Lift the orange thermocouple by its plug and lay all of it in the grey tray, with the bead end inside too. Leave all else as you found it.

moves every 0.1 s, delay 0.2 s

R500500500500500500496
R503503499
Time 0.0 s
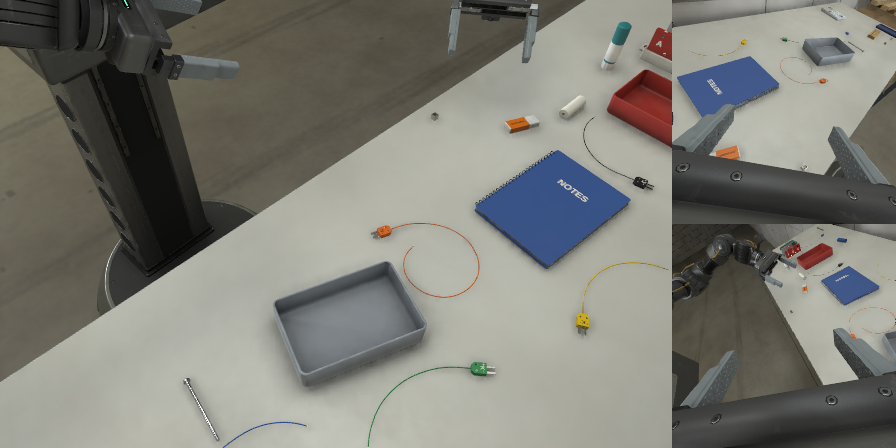C552 R465604406574547548547516413110e369571330 L565646456485549414401500517110e537622564

R509508497499500501487
R518517494498501501500
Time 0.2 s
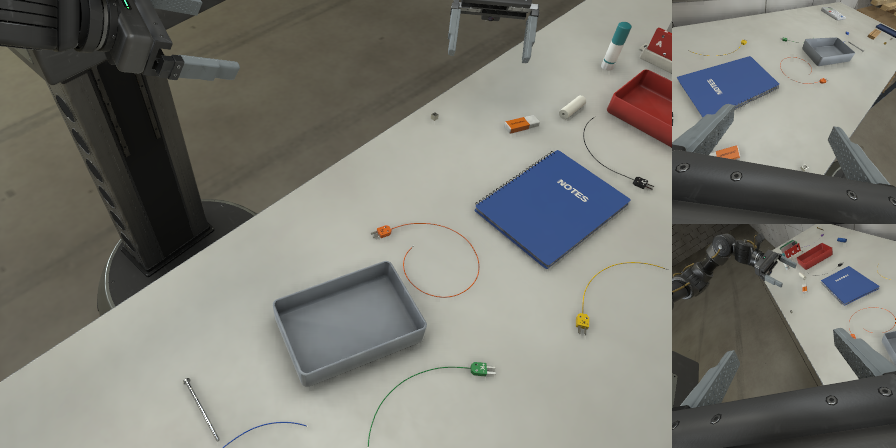C552 R466604406574547548547516413109e369571330 L565646456485549414401500517110e537622564

R527526492497501502491
R532530490496501502500
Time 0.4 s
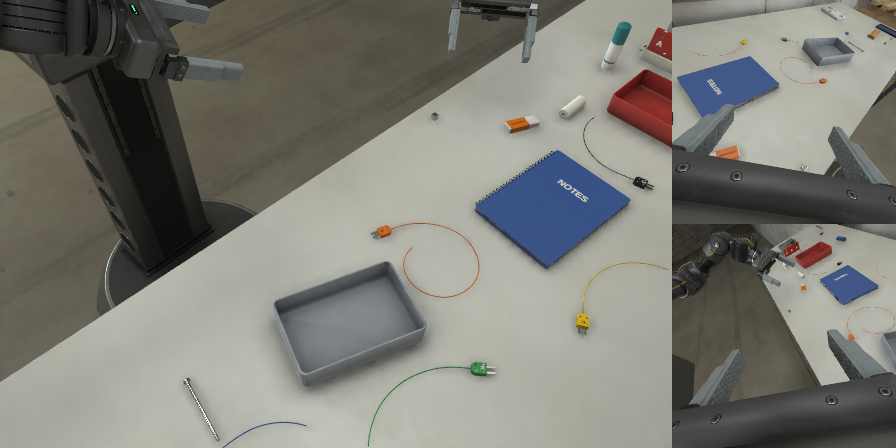C552 R468606406573548548547515413097e371572329 L564646456485549414401500517110e537622564

R533531489496501502491
R532532489496501502500e529514502
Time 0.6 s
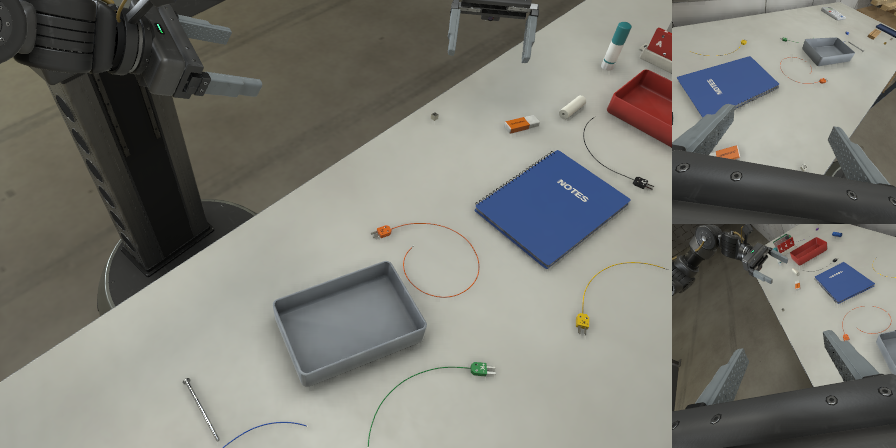C552 R475612404573550546546514412088e377575329 L565646456485549414401500517110e537622564

R532532489496501502491
R533532489495501502500
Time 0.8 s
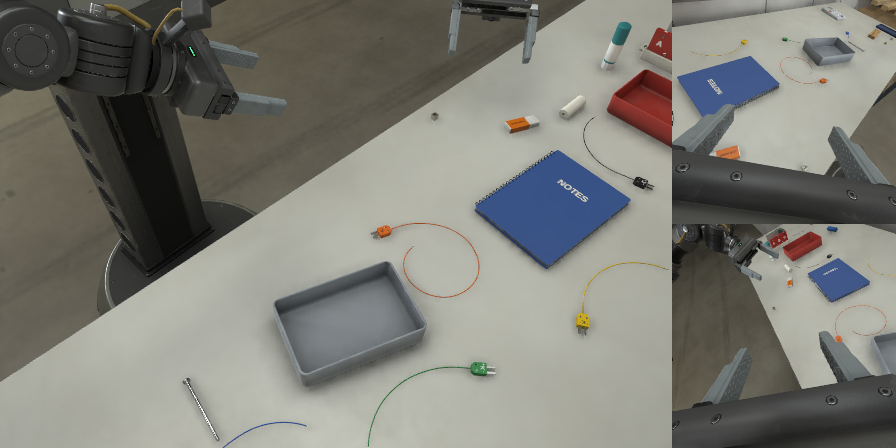C552 R482619401572553545545512412079e383578329 L565646456485549414401500517110e537622564

R533532490496501502491
R533531490496501502500
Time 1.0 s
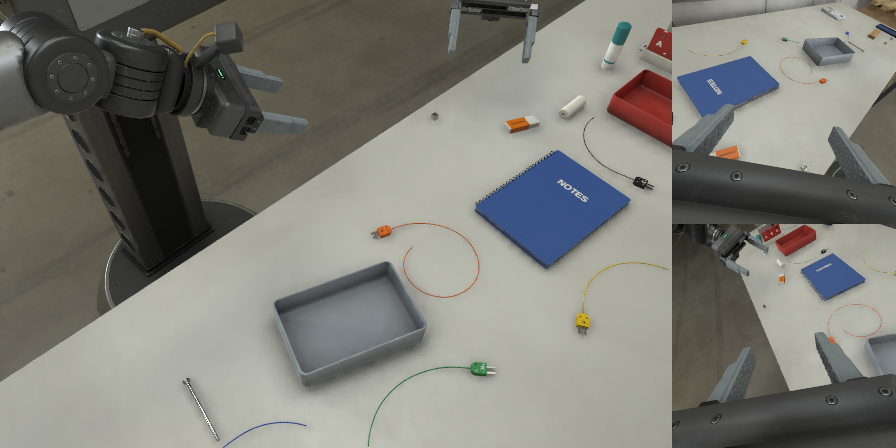C552 R489626399572555542545510411070e390581330 L565646456485549414401500517110e537622564

R533531489496501502490
R532532489496502502500
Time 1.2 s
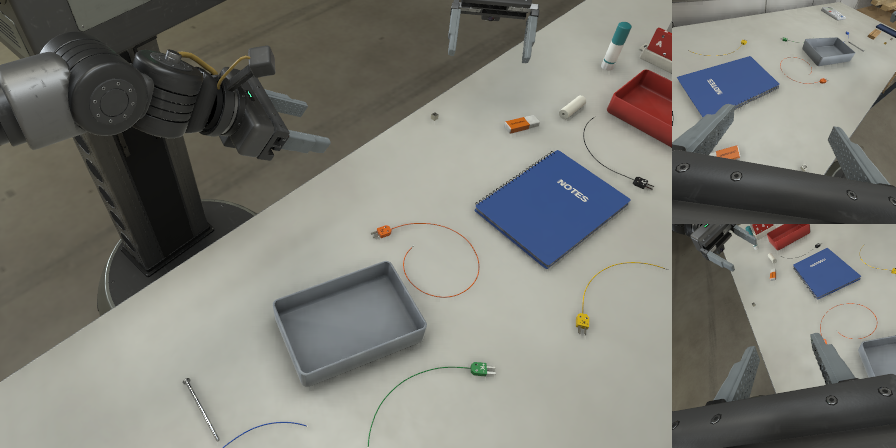C552 R496633397571558540544508411061e396585331 L565646456485549414401500517110e537622564

R532533490496502502494
R529534491495501502500e528511511
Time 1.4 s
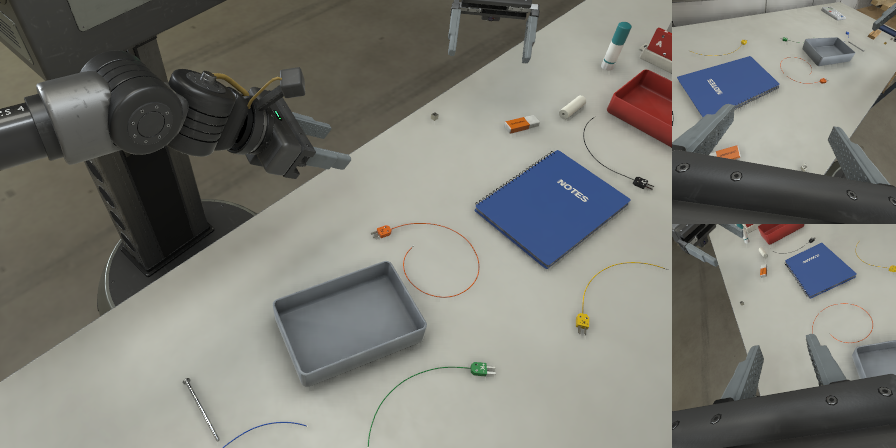C552 R504640395570560538544506410051e402589333 L565646456485549414401500517110e537622564

R526538493495501503500
R521539495496502503500
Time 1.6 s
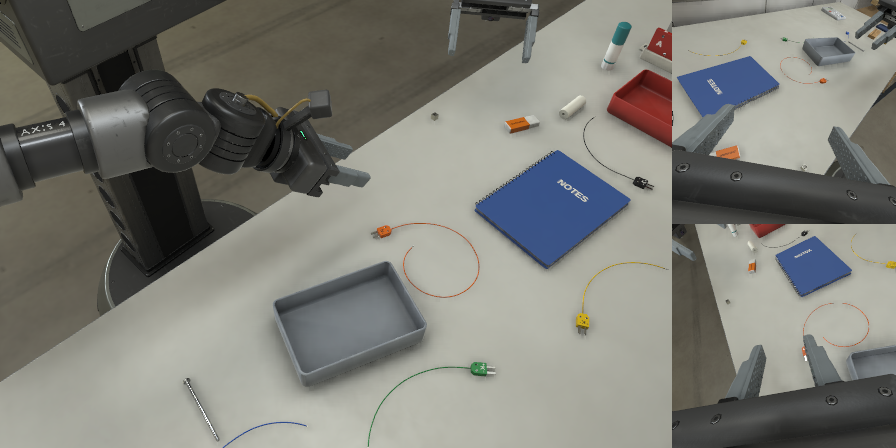C552 R511647393569563536543504410045e408592335 L565646456485549414401500517110e537622564

R515537498497502502500
R509531499497501501500
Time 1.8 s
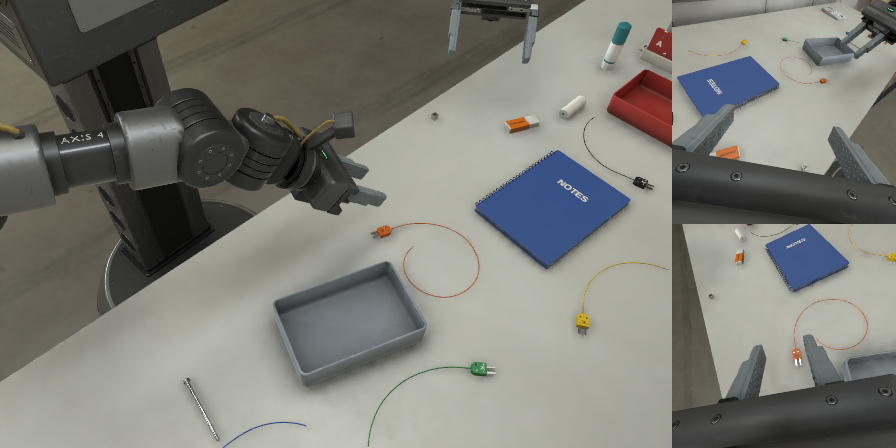C552 R516656392568565533542502409045e414595338 L565646456485549414401500517110e537622564

R504521500
R501511501
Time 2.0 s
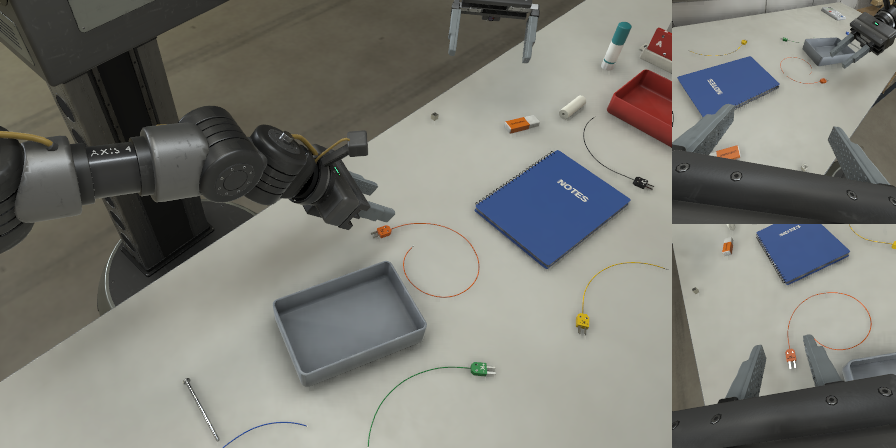C552 R519664391567567531541501409045e418599340 L565646456485549414401500517110e537622564

hold
hold
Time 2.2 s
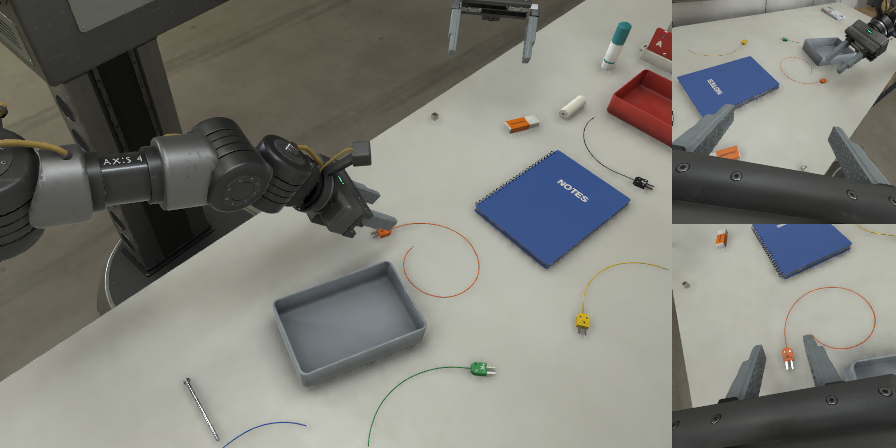C552 R520668391567568531541500409045e420602341 L565646456485549414401500517110e537622564

R500500500500500501497
R501505501
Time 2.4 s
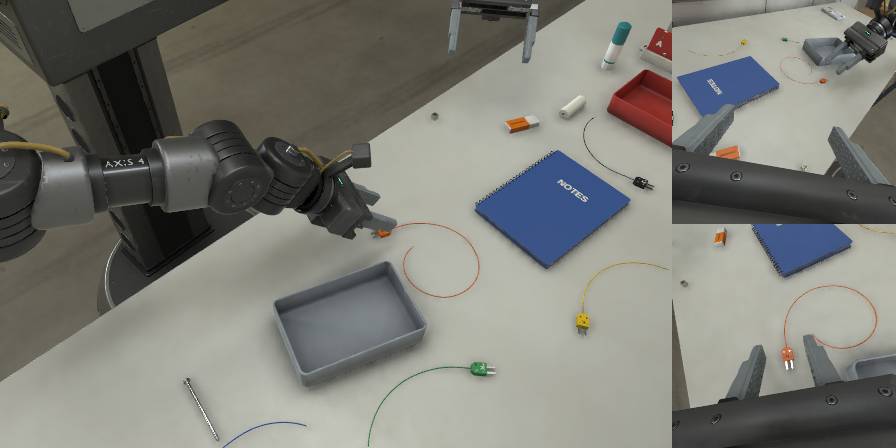C552 R520668392567567530541500409045e420603342 L565646456485549414401500517110e537622564

R503510503500501500500
R505516504499501500493
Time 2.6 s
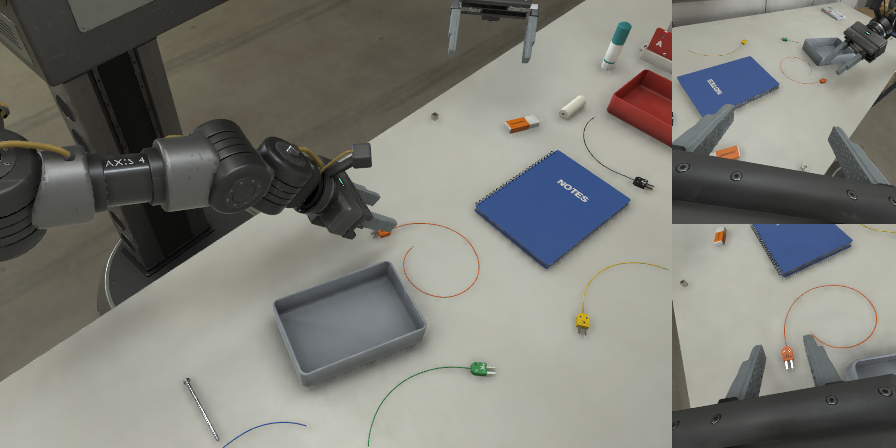C552 R520668391567568530541500409045e420603342 L565646456485549414401500517110e537622564

R506519504499501500491
R505518503500501500500
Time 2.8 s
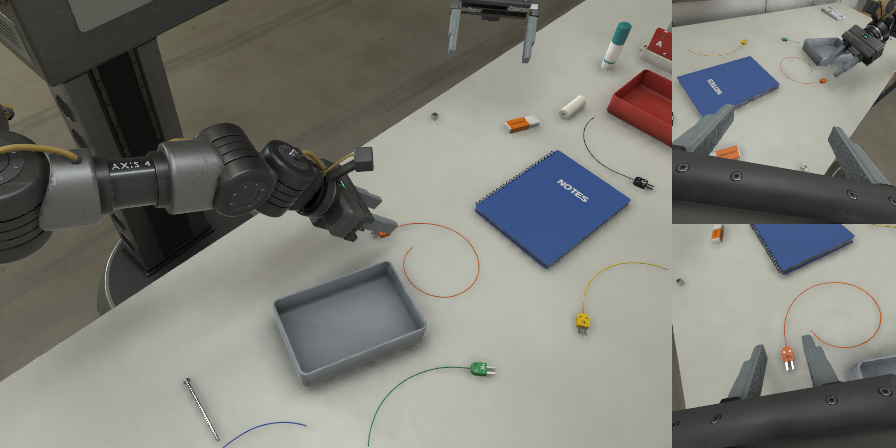C552 R521671392567568530540500409037e421605342 L565646456485549414401500517110e537622564

R503515502
R502510501
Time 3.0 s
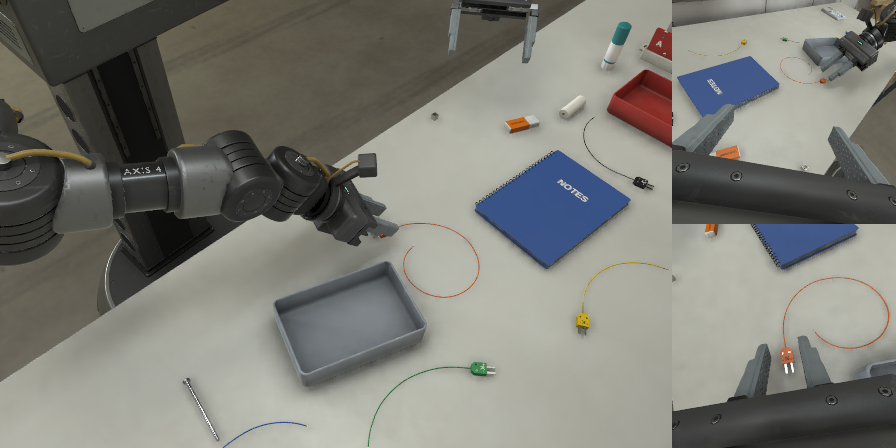C552 R522676393567568529540500408033e423607344 L565646456485549414401500517110e537622564

R501507501
hold
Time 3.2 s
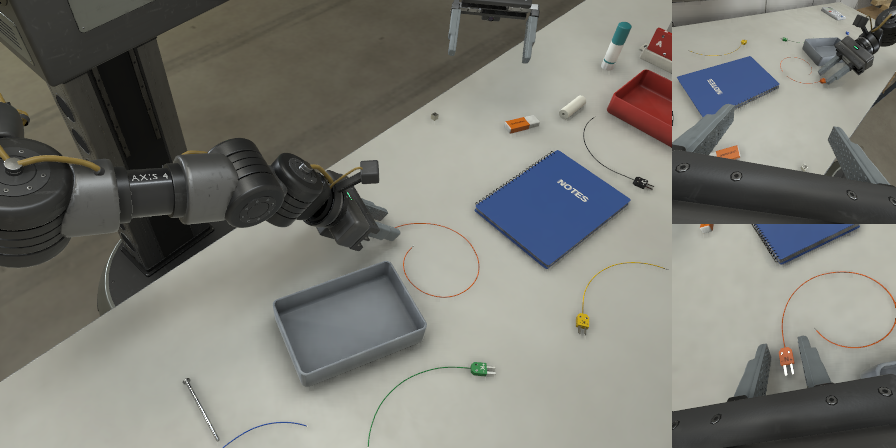C552 R523679393567568529540500408033e424610345 L565646456485549414401500517110e537622564

hold
R500500500500500500467
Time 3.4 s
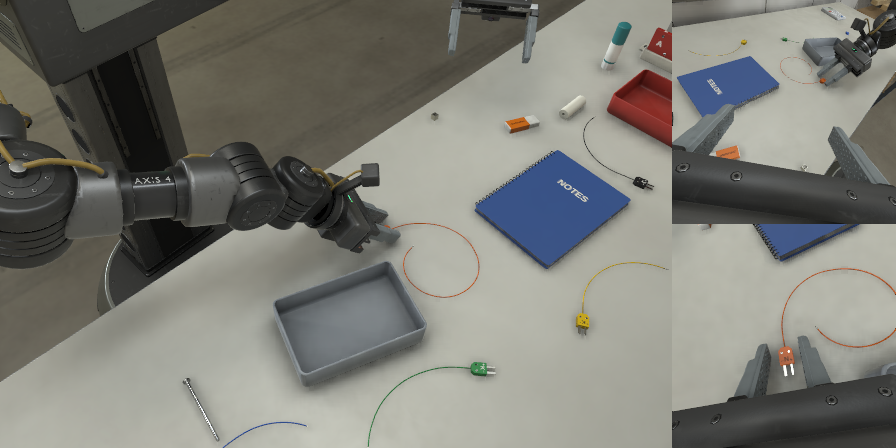C552 R523680394567568529540500408033e424611346 L565646456485549414401500517110e537622564

hold
hold
hold
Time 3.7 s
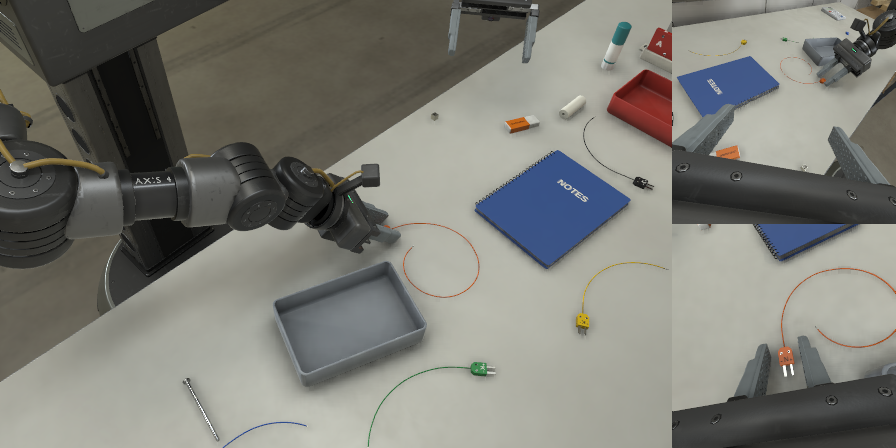C552 R523680394567568529540500408033e424611346 L565646456485549414401500517110e537622564

hold
hold
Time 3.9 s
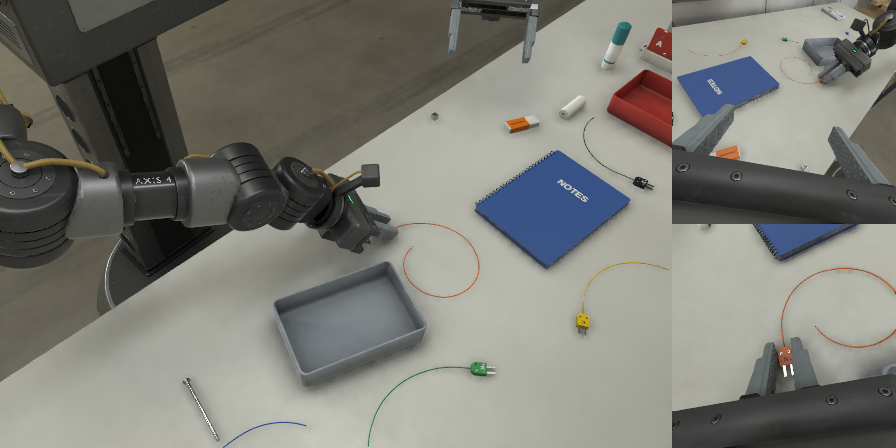C552 R523680394567568529540500408016e424611346 L565646456485549414401500517110e537622564

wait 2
R499494499
R499486499
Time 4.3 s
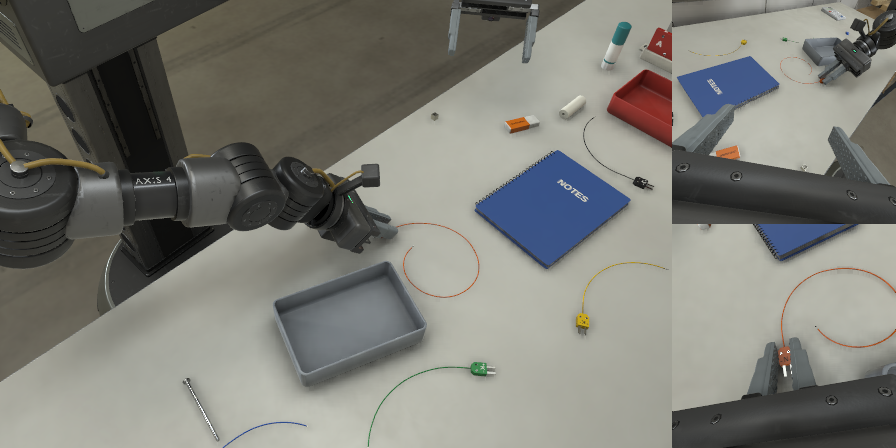C552 R523680394567568529540500408015e424611346 L565646456485549414401500517110e537622564

R499475499
R498466499
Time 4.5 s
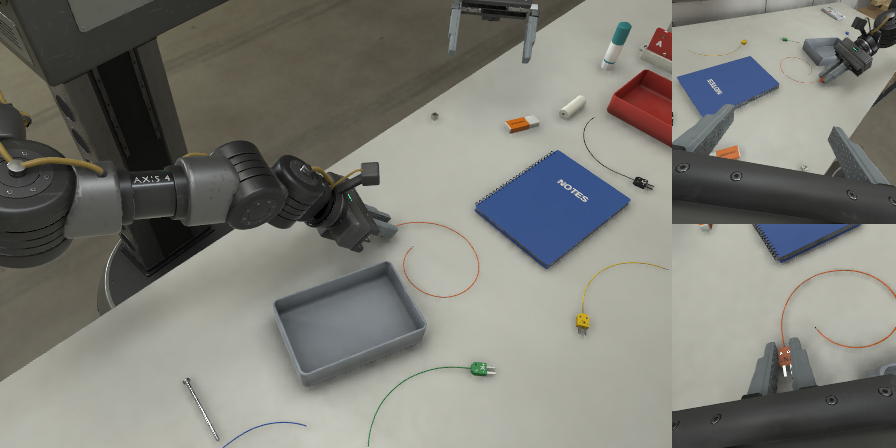C552 R523678393567568529540500408015e424611345 L565646456485549414401500517110e537622564

R498460499
R497458499500499500500e497466495
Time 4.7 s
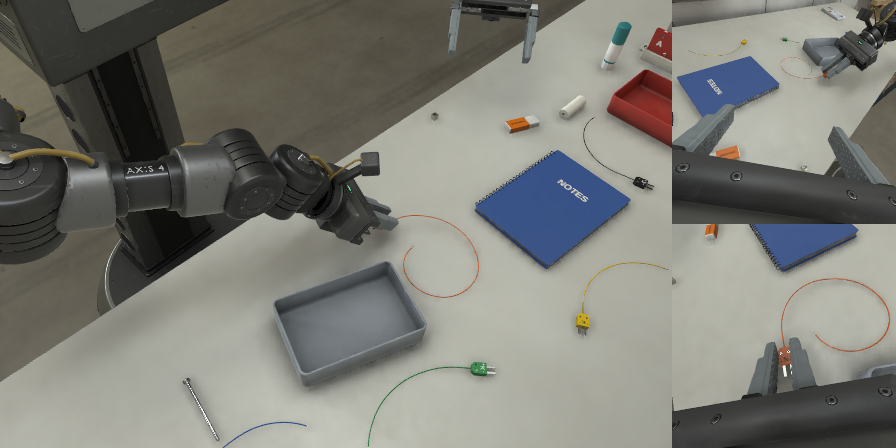C552 R523672393567568529539500408015e423607344 L565646456485549414401500517110e537622564

R497455498500498500500e497464496
R497453498500497501500e494467496
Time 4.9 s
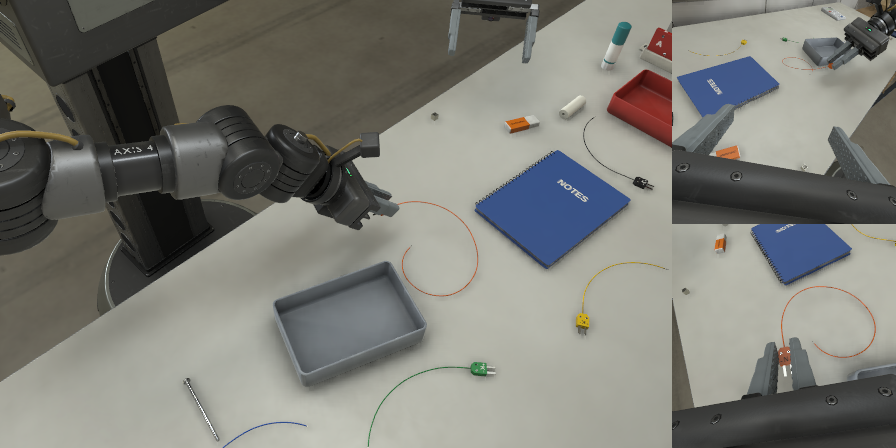C552 R522663393567568529540500408015e423602343 L565646456485549414401500517110e537622564

R494453496500497501500e492470496
R490455493500497500500e486468494
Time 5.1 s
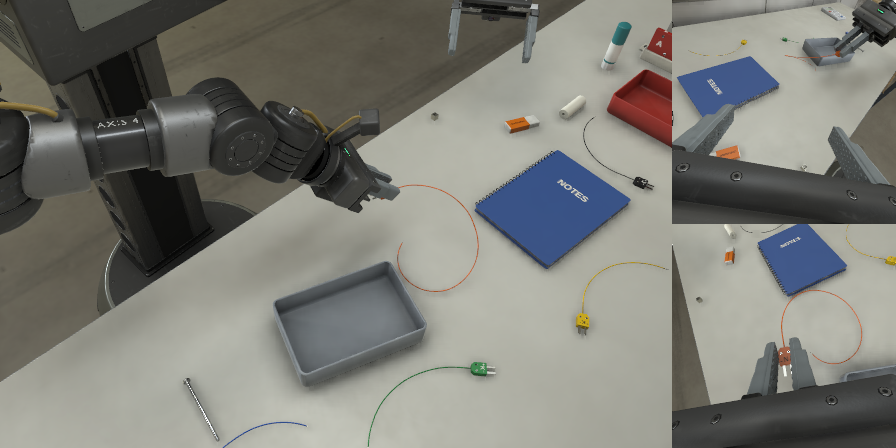C552 R521653392567568530541500409015e422594342 L565646456485549414401500517110e537622564

R482461487500496500500e478475490
R475467481500496500500e470479487
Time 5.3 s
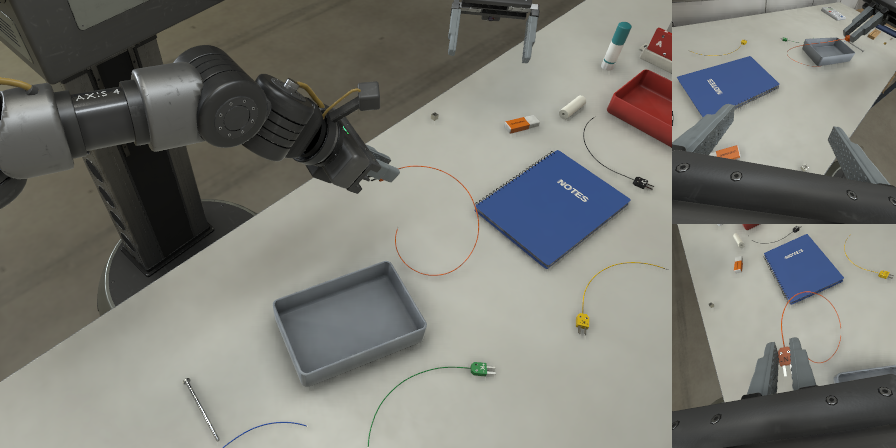C552 R520643391566569531543500410015e420587341 L565646456485549414401500517110e536622564

R468479475500496500500
R464488472500496500500
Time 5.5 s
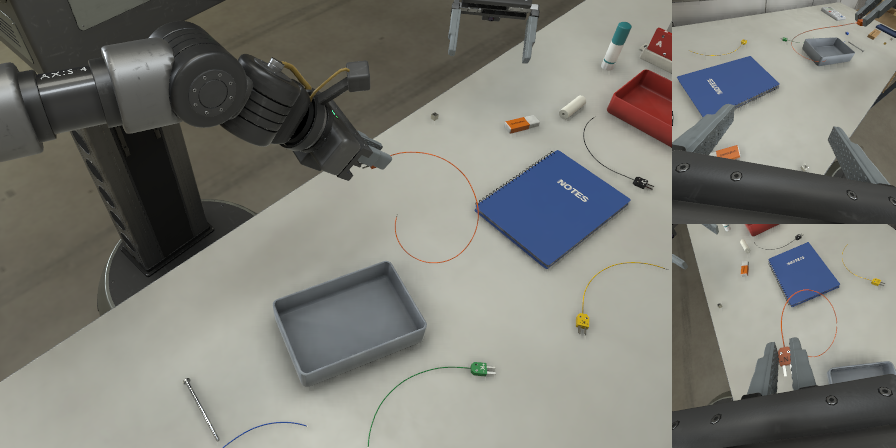C552 R515635388565568533546500411015e416581339 L565646456485549414401500517110e537622564

R462494471501496500500
R463498472501496500500
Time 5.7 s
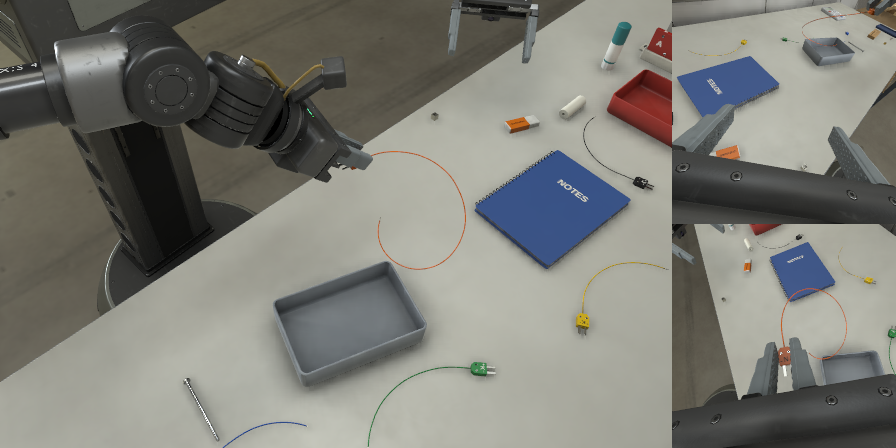C552 R508631383564569535548499412015e408578336 L565646456485549414401500517110e537622564

R465501473500496500500
R468502475500497500500
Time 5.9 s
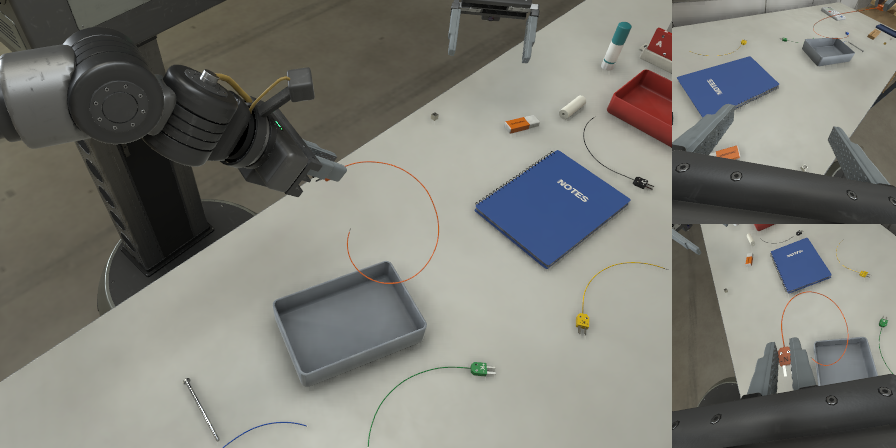C552 R500630376563568537551500414015e399578333 L565646456485549414401500517110e537622564

R474503480500497501500
R480503485
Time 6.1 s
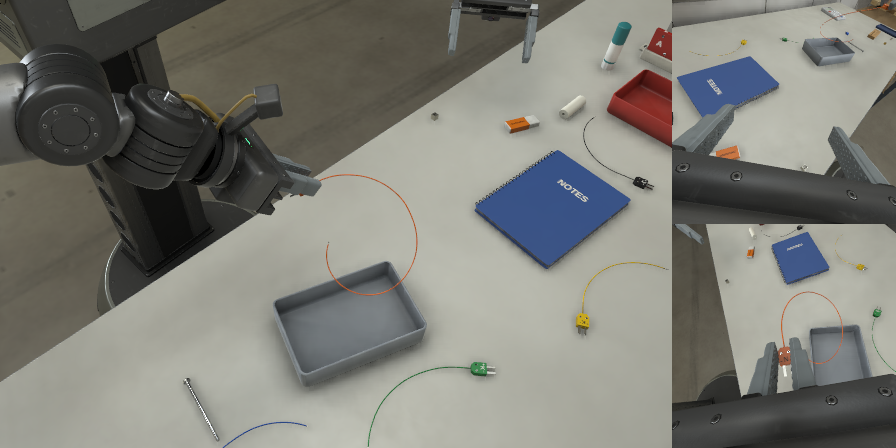C552 R493630370562568538553500415015e390579330 L565646456485549414401500517110e537622564

R487502490500499500500
R492501494500499500500
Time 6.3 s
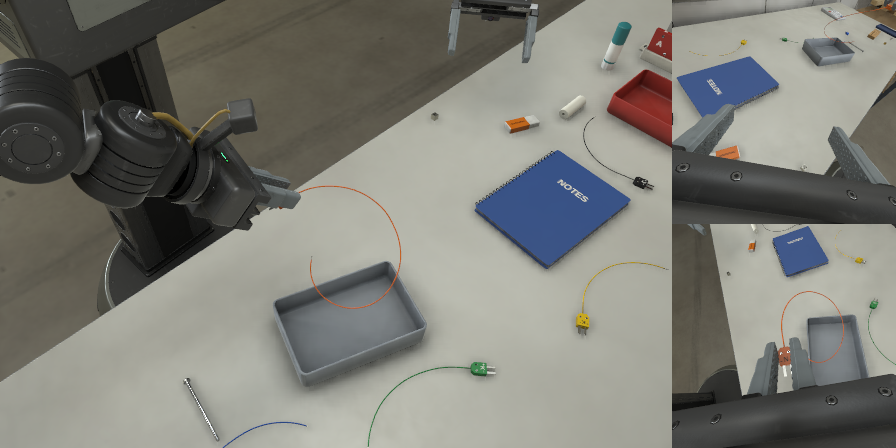C552 R487631366561568540554500416015e384579329 L564646456485549414401500517110e537622564

R496501497
hold
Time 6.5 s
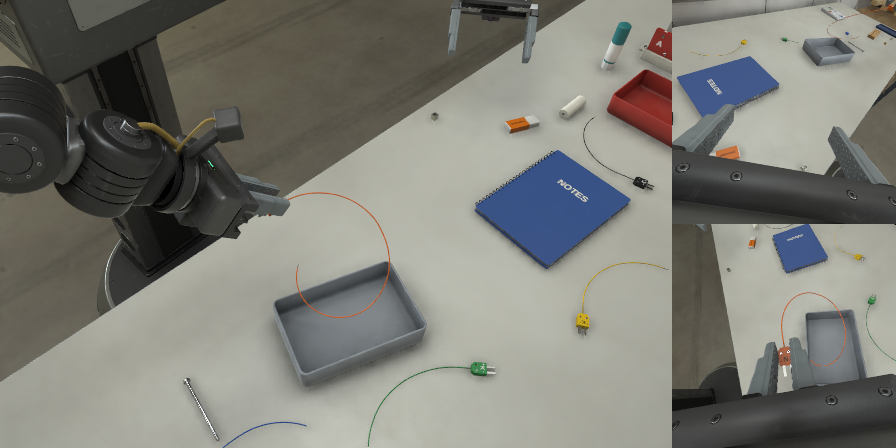C552 R485631365561568540555500416015e380580328 L565646456485549414401500517110e537622564

hold
hold
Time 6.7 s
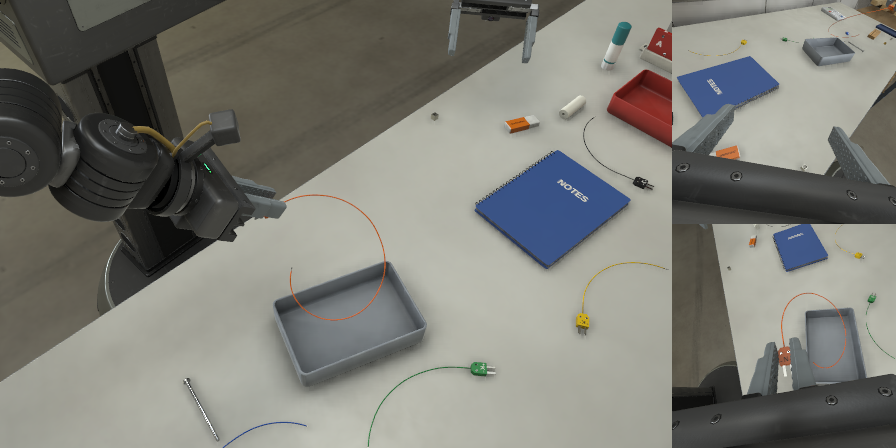C552 R484631364561568540555500417015e379580328 L565646456485549414401500517110e537622564

hold
hold
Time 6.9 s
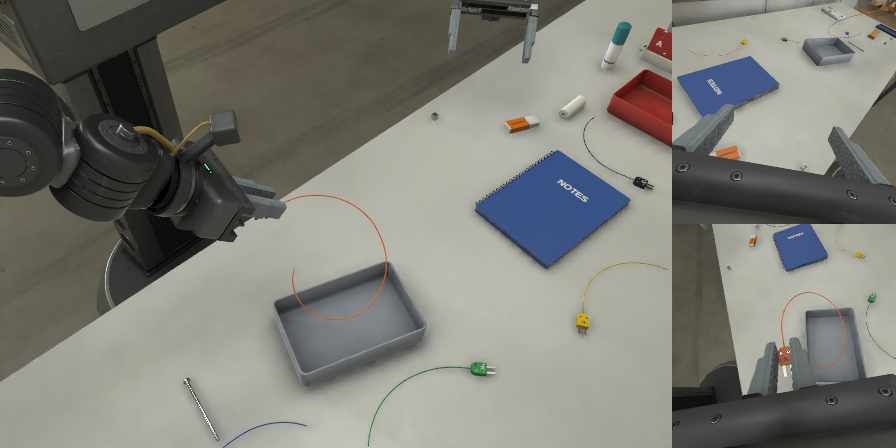C552 R484631364561568540555500417015e379580328 L565646456485549414401500517110e537622564

hold
hold
